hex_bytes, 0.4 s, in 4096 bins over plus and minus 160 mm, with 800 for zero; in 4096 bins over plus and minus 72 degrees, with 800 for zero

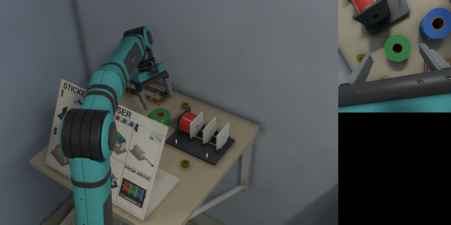R -92 1026 1252, 25 92 -31, -78 0 -63, 96. Base. Camera 1946, -3 65 75, 100 5 0

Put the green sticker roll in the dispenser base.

78D8208607F8833810204800800800
